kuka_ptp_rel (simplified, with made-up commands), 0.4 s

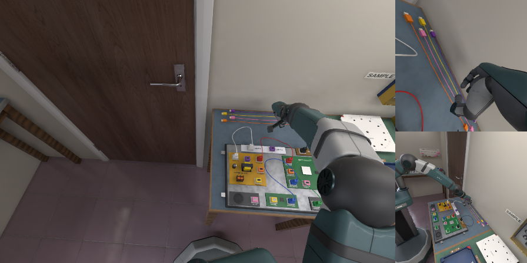R joints -61 53 77 9 -30, 405 627 66, 33 -3 -94, 9 100 0, 10, tips 18 29 106, 18 65 108, 7 44 74. Torso joints 640. Base. Head 77 58. Camera -45 240 742, 11 51 -85, 98 -22 0

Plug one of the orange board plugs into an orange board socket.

PTP_REL {A1 7.86, A2 10.72, A3 -19.57, A4 8.66, A5 -0.31}
GRIP(10.7)
